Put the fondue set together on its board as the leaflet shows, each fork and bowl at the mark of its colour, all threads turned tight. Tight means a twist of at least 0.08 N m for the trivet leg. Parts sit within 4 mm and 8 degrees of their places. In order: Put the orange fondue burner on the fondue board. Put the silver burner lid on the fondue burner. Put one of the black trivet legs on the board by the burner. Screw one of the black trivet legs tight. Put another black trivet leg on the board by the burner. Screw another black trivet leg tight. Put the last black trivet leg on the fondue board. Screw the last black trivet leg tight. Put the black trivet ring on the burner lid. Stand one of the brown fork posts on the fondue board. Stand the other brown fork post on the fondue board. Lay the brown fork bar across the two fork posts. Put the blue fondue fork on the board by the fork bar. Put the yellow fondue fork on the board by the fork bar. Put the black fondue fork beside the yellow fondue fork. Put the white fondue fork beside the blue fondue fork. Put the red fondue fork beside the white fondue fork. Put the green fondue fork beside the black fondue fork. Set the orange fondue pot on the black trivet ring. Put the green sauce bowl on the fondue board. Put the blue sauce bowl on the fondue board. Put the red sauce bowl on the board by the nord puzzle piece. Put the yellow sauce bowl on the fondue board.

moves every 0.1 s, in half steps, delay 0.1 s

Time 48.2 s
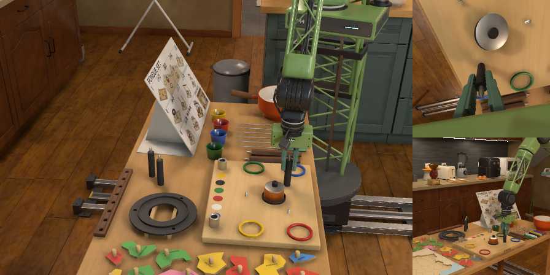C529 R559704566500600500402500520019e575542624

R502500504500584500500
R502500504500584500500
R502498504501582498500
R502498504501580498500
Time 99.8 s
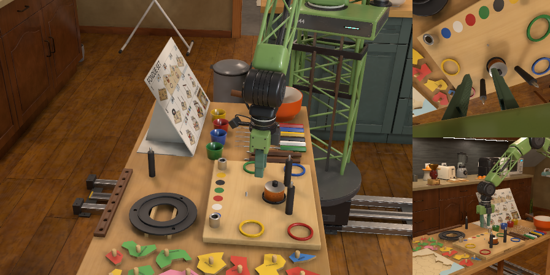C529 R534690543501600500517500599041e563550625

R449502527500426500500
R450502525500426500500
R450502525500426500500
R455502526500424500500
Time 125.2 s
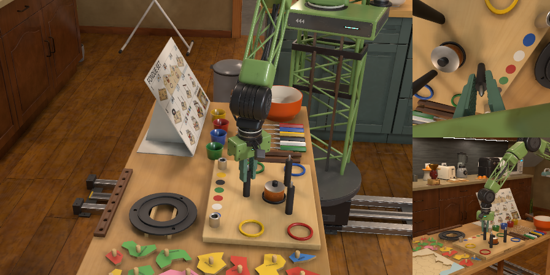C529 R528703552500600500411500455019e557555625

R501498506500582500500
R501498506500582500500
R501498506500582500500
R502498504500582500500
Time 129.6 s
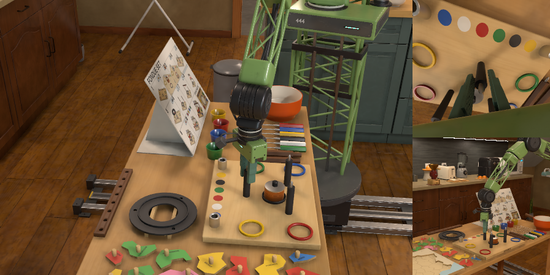C529 R528703553500600500450500586028e557555625

R500500500500420500500
R500500500500420500500
R500500500500420500500
R500500500500420500500
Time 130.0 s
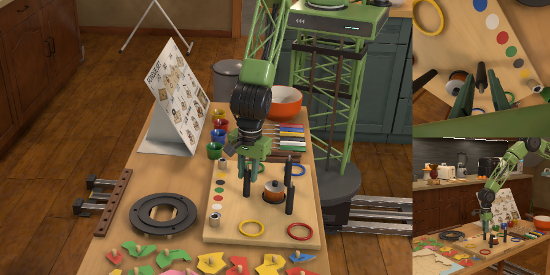C529 R528703553500600500410500543028e557555625

R500500500500420500500
R500500500500422500500
R498500499500422500500
R498500499500420500500
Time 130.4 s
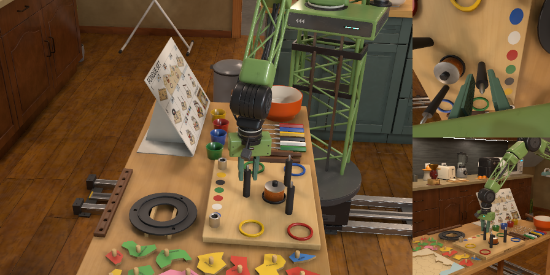C529 R528703553500600500401500484028e557555625

R500500500500420500500
R502500501500420500500
R500500500500420500500
R500500500500422500500
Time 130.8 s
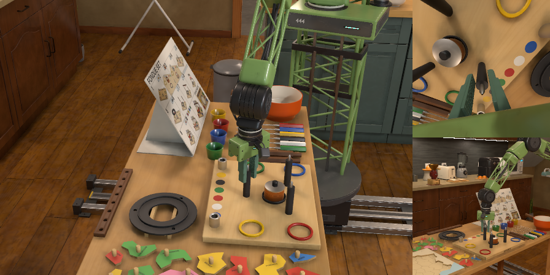C529 R528703553500600500428500430028e557555625

R500500500500422500500
R500500500500420500500
R500500500500420500500
R500500500500420500500
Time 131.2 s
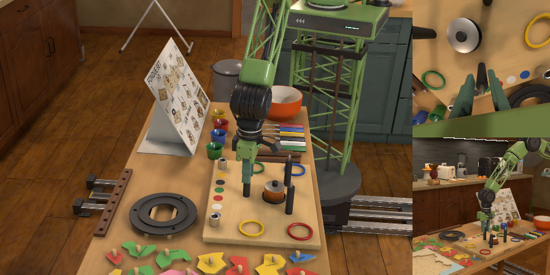C529 R528703553500600500481500402028e557555625

R500500500500420500500
R500500500500420500500
R500500500500422500500
R500500500500426500500
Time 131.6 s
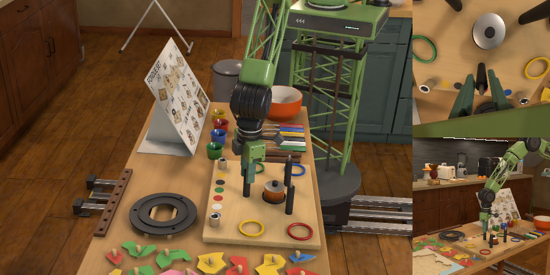C529 R528703553500600500540500408028e557555625

R500500500500434500500
R500500500500456500472
R500500500500496500500
R500500500500534500500
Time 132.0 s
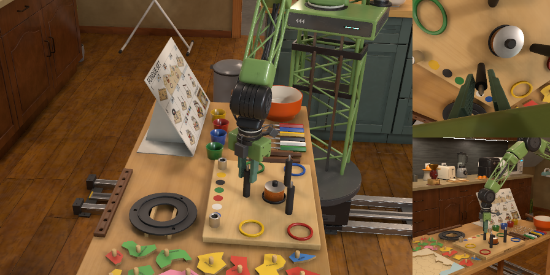C529 R528703553500600500577500436027e557555625

R500500500500562500500
R500500500500576500500
R500500500500580500500
R500498500500580500500
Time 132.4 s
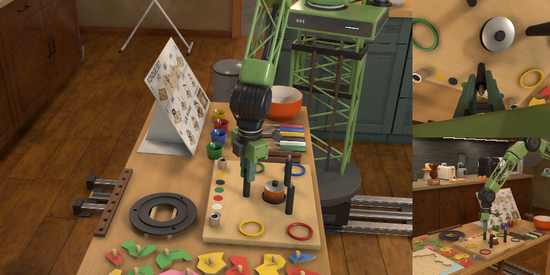C529 R528703553500600500547500411018e557555625

R500498500500580500500
R499498502500580500500
R499498502500580500500
R499498502500580500500
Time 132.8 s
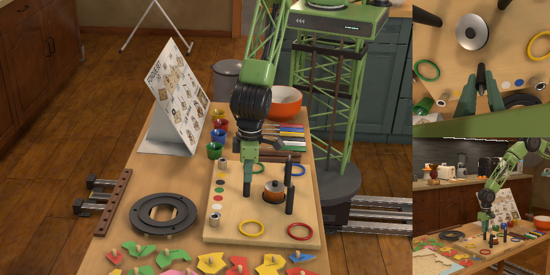C529 R528703552500600500488500401018e557555625

R499498502500580500500
R501498503500580500500
R501498503500580500500
R501498503500580500500
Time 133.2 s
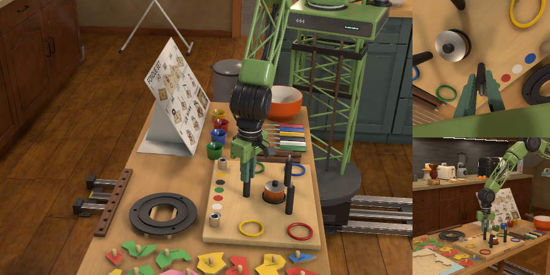C529 R528703552500600500433500426018e557555625

R500498504500580500500
R500498504500580500500
R500498504500580500500
R502498504500580500500
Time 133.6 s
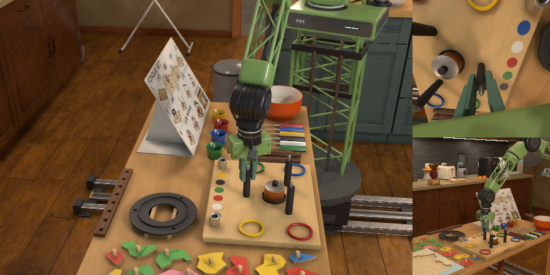C529 R528703552500600500403500477018e557555625

R502498504500580500500
R502498504500580500500
R502498504500580500500
R502498504500580500500
